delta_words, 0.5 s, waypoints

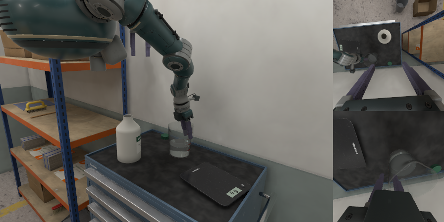R 104 363 867, 22 95 23, -53 -8 85, 25. L -116 15 956, 0 100 0, -77 0 63, 80. Camera 482, 1 28 96, 100 -2 0

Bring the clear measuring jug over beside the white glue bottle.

R left 1 close 25 L right 0
